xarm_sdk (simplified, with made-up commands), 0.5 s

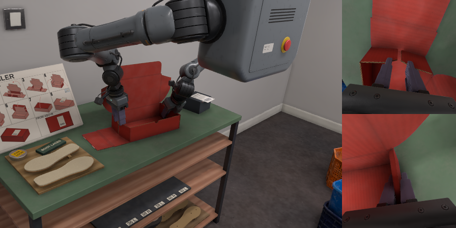R 471 -139 31, 55 -6 -83, -10 -99 0, 13. L 471 131 73, -1 -18 -98, 100 -7 1, 31. Base. Camera -555 872 707, 63 -65 -42, -68 -73 9
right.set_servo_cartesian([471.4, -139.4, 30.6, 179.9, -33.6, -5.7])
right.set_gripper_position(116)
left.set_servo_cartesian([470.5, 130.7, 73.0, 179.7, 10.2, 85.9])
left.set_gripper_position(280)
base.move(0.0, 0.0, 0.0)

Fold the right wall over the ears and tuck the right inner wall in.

right.set_servo_cartesian([469.2, -139.3, 24.5, 178.3, -34.8, -4.4])
right.set_gripper_position(0)
left.set_servo_cartesian([464.9, 128.5, 83.5, 179.5, 9.9, 81.9])
left.set_gripper_position(295)
